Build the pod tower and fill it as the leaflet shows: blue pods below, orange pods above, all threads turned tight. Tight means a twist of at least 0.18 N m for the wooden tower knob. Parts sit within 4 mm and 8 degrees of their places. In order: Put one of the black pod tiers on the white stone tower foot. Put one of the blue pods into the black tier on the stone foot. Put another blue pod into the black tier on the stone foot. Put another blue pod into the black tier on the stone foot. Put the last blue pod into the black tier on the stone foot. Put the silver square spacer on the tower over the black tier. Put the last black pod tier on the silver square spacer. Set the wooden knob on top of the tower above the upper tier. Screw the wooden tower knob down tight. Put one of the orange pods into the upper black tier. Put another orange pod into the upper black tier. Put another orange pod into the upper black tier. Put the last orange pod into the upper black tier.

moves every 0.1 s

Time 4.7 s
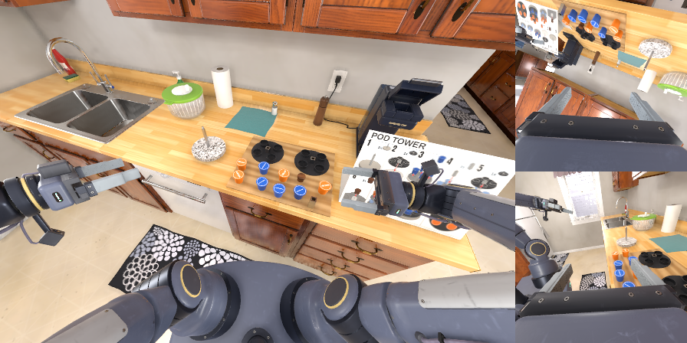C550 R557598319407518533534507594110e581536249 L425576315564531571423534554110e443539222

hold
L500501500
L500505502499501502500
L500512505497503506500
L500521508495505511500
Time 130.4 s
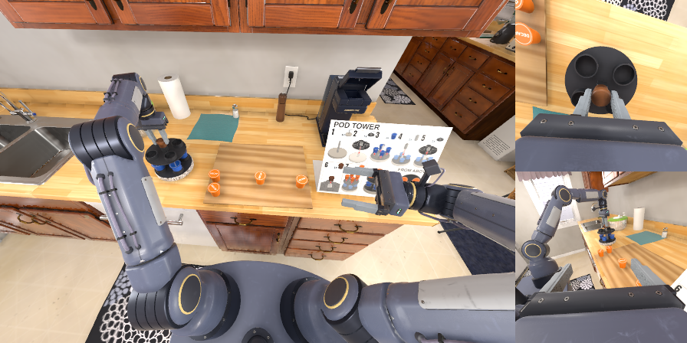C551 R557598319407518533534507594110e580536249 L398621387499600499400499491034e427558314

hold
L500499499501503499500
L500499499501522499494
L500499499500542500500
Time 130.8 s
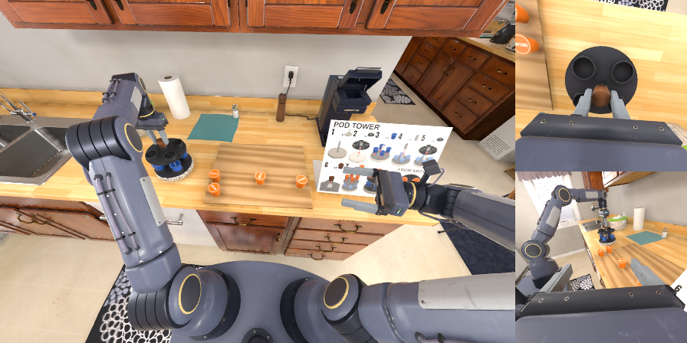C551 R557598319407518533534507594110e580536249 L398621387500600500401500513034e426557313

L500499499500553500500
L500499499500554500500
L500499499500556500500
L500499499500555500500
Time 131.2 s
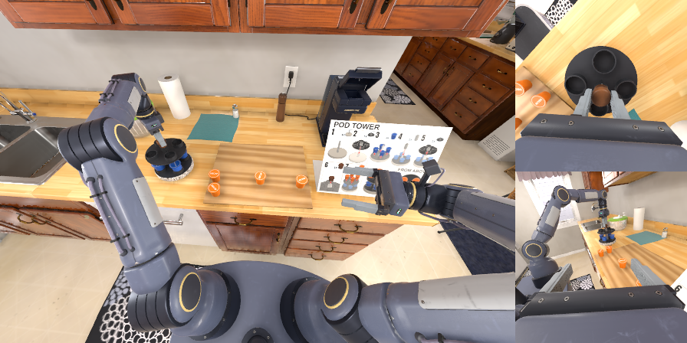C551 R557598319407518533534507594110e580536249 L398622387500600500432500573034e423558313

L500499499500554500500
L500499499500555500500e490502497
L500499499500555500500
L500499499500555500500
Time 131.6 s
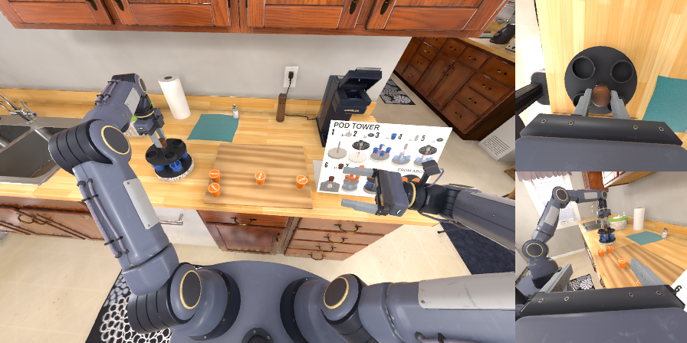C551 R557598319407518533534507594110e581536249 L398622387500600500514500599034e420559311

L501499499500554500500
L501499499500555500500
L501499498500556500500
L500499498500555500500
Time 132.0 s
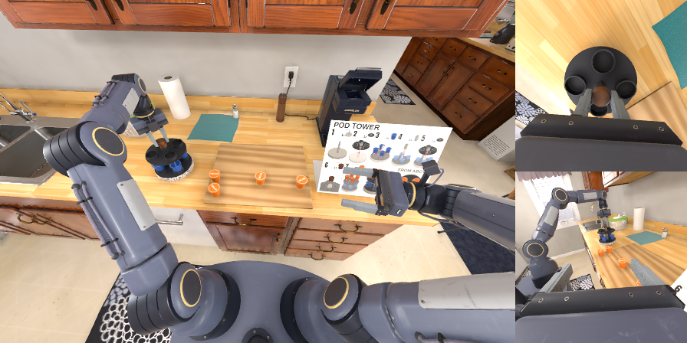C551 R557598319407518533534507594110e581536249 L398622387500600500581500559034e417559311

L500498498500555500500
L500498498500554500500
L500498498500555500500
L500498498500555500500
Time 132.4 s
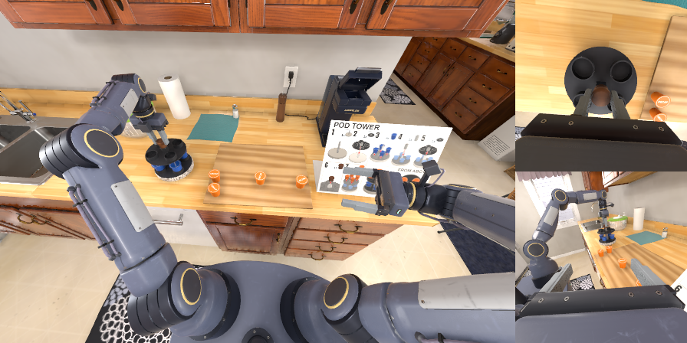C551 R557598319407518533534507594110e580536248 L398622387500600500599499485034e414560310

L500498498500555500500
L500498498500556500500
L500498498501554500500
L500498498501554500500e492505499
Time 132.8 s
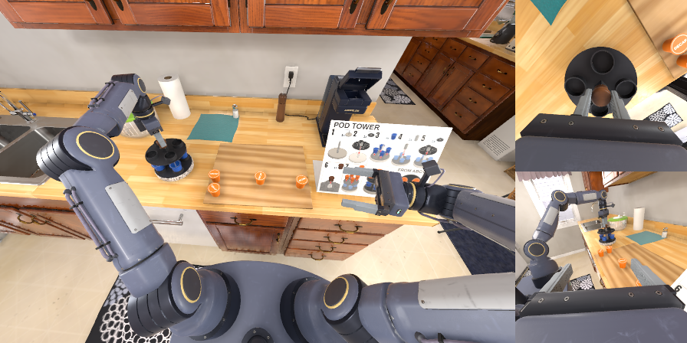C551 R557598319407518533534507594110e580536248 L398622387501600500558499419034e412562309

L500498498500554501500
L500498498500556501500
L500498498501555500500
L500498499501555500500
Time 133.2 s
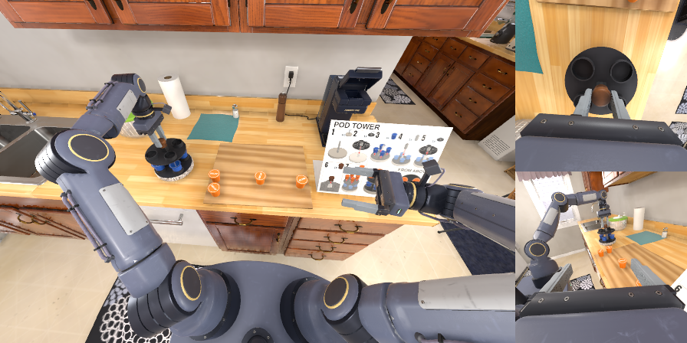C551 R557597319407518533534507594110e580536248 L398622386501600499482500402034e409563309

L500498499500556500500
L500498499501555501500
L500498499501555501500
L500498499500551500500
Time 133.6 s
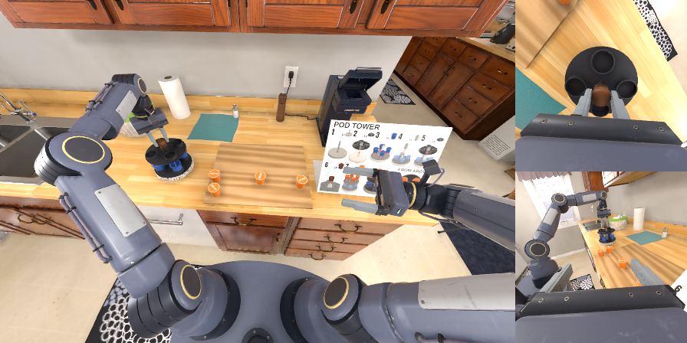C551 R557597319407518533534507594110e580536248 L398622387500600500418500443034e408564309

L500498499500533500500
L500498499500513500500
hold
hold
L500498499500500500510
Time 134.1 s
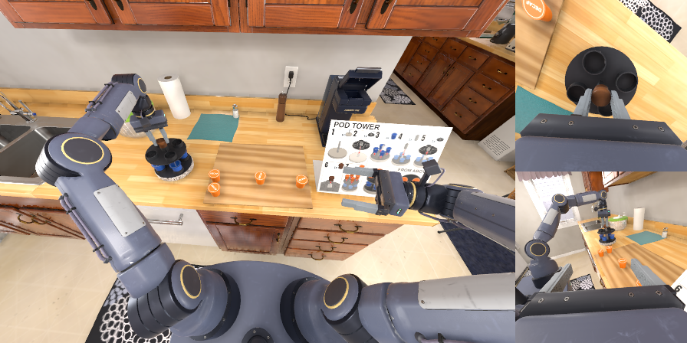C551 R557598319407518533534507594110e580536249 L398622387500600500408500461034e407565309

L500498499500500500509
hold
hold
L500500498500496500500
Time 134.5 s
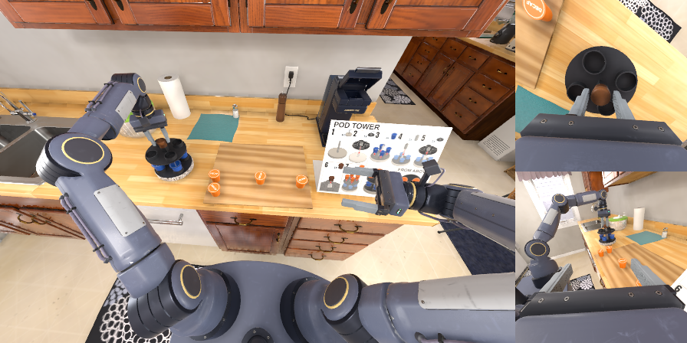C551 R557598319407518533534507594110e580536249 L398621387500600500408500461044e407565309

L500500499500478500500
L501499499500459500500e501499500
L501499499500449500500
L500499498500446500500
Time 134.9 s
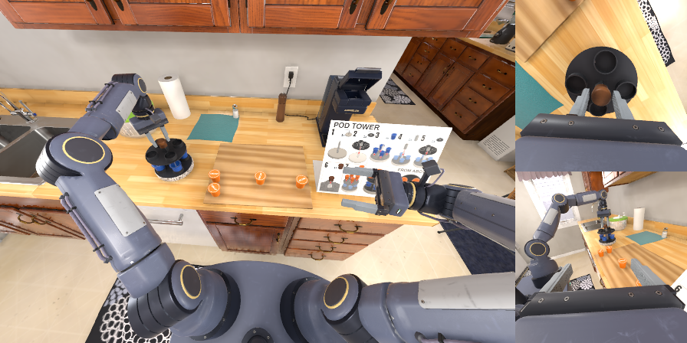C551 R557598319407518533534507594110e581536249 L398622387500600499436500423043e407565309

L500499499500445500500
L501499499500447500500
L501499499501447500500
L500499499501447500500
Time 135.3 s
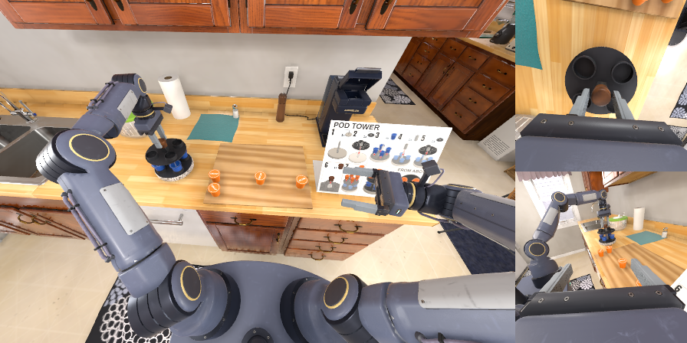C551 R557598319407518533534507594110e581536249 L398622387500600499500499400043e410563309

L500499499500446500500
L500499499500446499500
L500499499500447499500
L500499498500447500500
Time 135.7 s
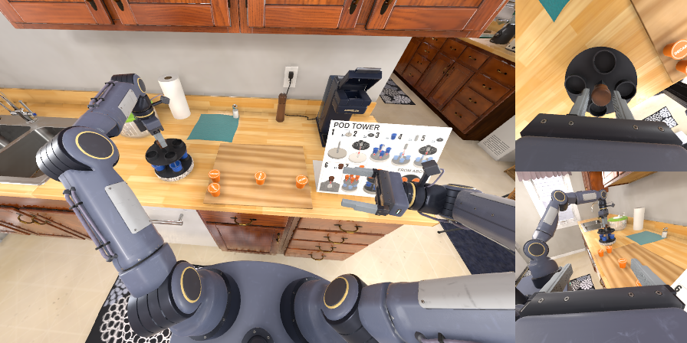C551 R557598319407518533534507594110e581536249 L398622387500600500570500428043e412561309

L500499499500447500500
L500499499500447500500
L500499499500446500500
L501499499500447500500
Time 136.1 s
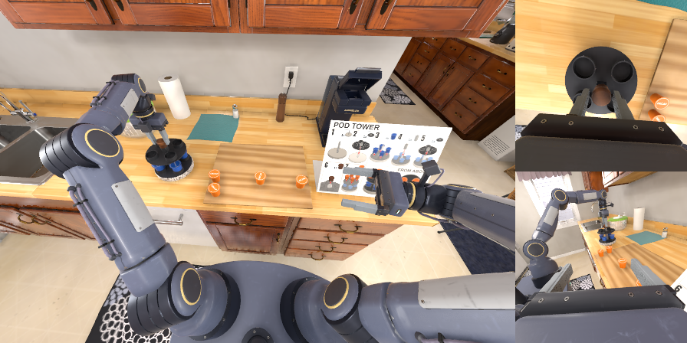C551 R557598319407518533534507594110e581536249 L398622387500600500600500507043e415560310

L500499498500446500500e503500501
L500499498500447499500
L500500499500447500500
L501499499500448500500
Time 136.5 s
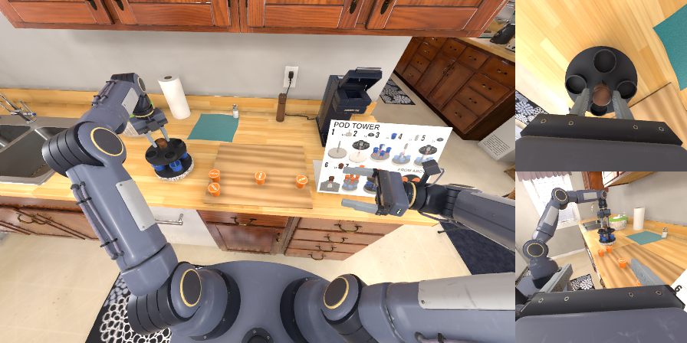C551 R557598319407518533534507594110e581536249 L398621387500600500566500575043e417559311

L500499499500447500500
L500499499501446500500
L500500499501447500500
L500499499500450500500
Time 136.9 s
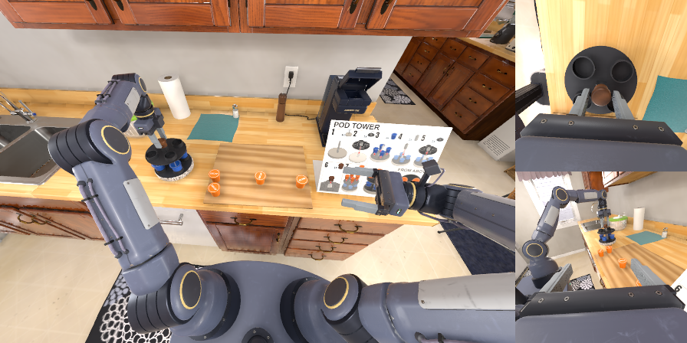C551 R557598319407518533534507594110e580536249 L398622387500600500504500600043e420558311

L500499499500468500500
hold
hold
hold
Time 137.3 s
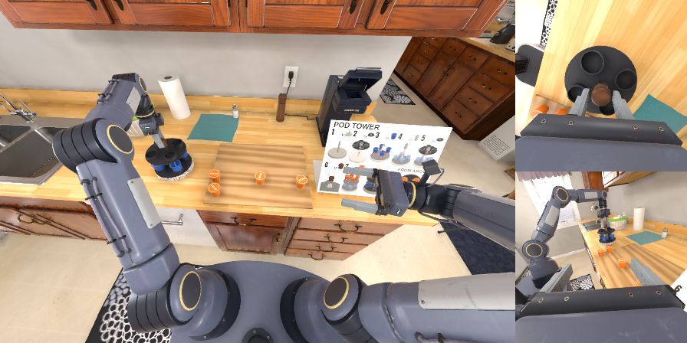C551 R557598319407518533534507594110e580536249 L398622387499600500467500594043e421558312

hold
hold
L500500498
hold
L500500499
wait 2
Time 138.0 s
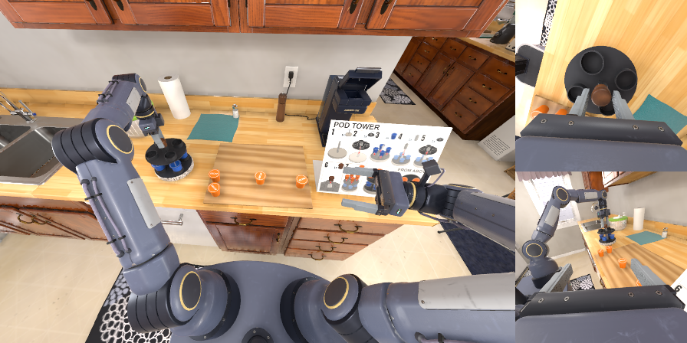C551 R557598319407518533534507594110e580536249 L398622387499600500467500595043e421558312

hold
L500499498500500500486
hold
hold
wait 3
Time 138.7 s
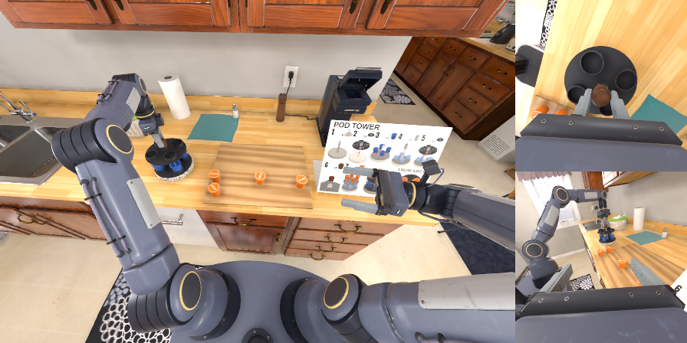C551 R557598319407518533534507594110e580536249 L398622387499600500467500595034e421558311

L500499499500512500500
L500499499500533500494
L500499499500549500500
L500499499500555500500
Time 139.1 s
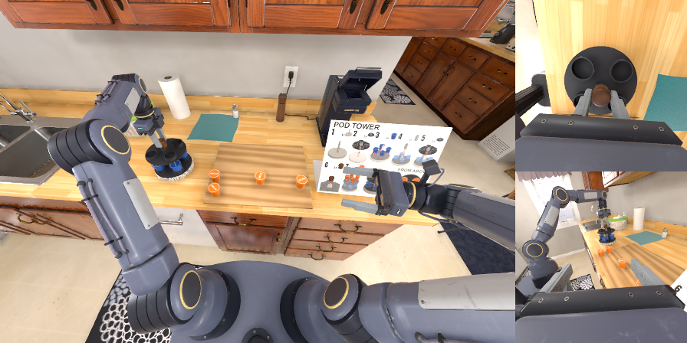C551 R557598319407518533534507594110e580536249 L398622387500600500507500600034e420558311

L500499498500556500500
L500499498500557500500
L500499498500556500500
L500499498500556500500
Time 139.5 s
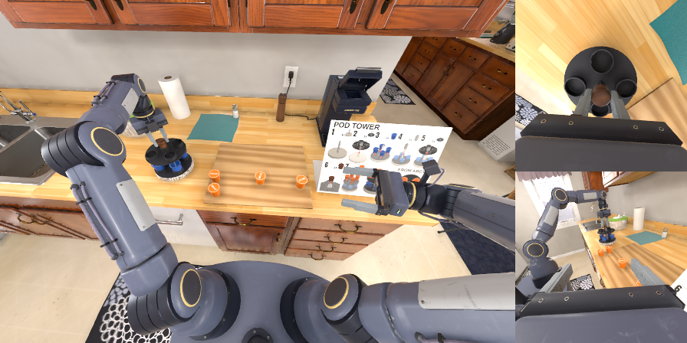C551 R557598319407518533534507594110e580536248 L398622387500600501577499563034e417559310

L500499498500555501500
L500499498500556501500
L500499498500555501500
L500499498500557501500e491505500
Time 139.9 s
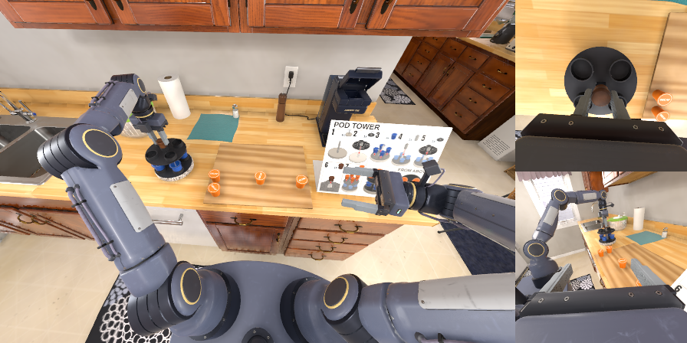C551 R557598319407518533534507594110e580536248 L398622387501600500598499478034e414560309

L500499498500557501500
L500499498500555501500
L500499498500556501500
L500499498500556501500
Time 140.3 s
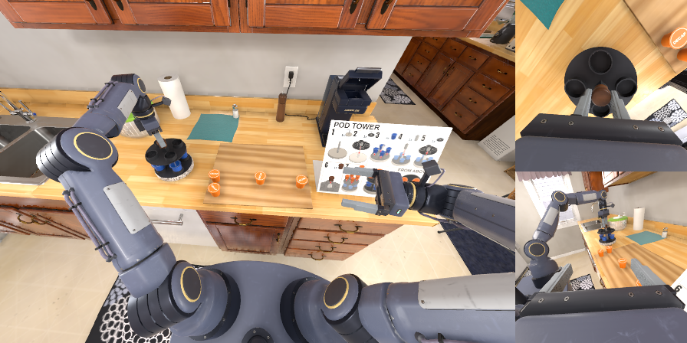C551 R557598319407518533534507594110e580536248 L398622387501600500552499414034e411562309

L500499498501547501500
L500499498501533501500
L500499498500521501500
L500499499500517500500
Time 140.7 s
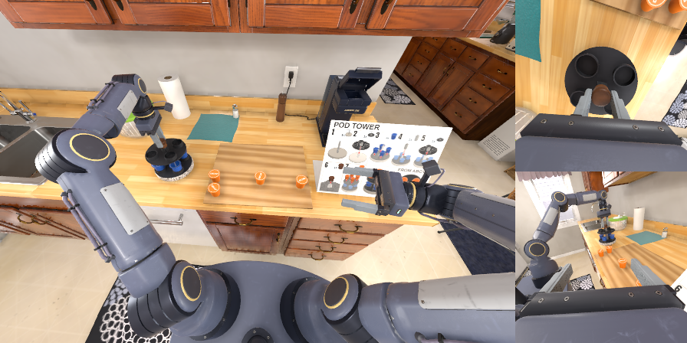C551 R557598319407518533534507594110e580536248 L398622387500600500509500400034e410563309

L500499498500517500500
L500499498500517500500
L500499498500513500500
L500499498500507500500
